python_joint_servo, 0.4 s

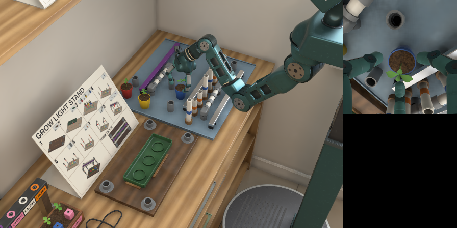R joints 14 29 107 25 -94 157, 565 -62 89, 13 5 -99, -93 -34 -13, 61, tips 0 -39 153, 33 19 152, -33 19 152. Torso joints 611. Base. Camera -64 1197 1327, 33 -62 -71, -88 -47 0
arm.servo_j([0.246, 0.503, 1.872, 0.433, -1.633, 2.739])
arm.gripper.move(0.061)
arm.move_thumb(0.000, -0.039, 0.153)
arm.move_index(0.033, 0.019, 0.152)
arm.move_middle(-0.033, 0.019, 0.152)
torso.move(0.611)
base.move(0.000, 0.000, 0.000)

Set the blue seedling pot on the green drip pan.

arm.servo_j([0.246, 0.460, 1.839, 0.432, -1.562, 2.707])
arm.move_thumb(0.000, -0.038, 0.152)
arm.move_middle(-0.034, 0.019, 0.152)
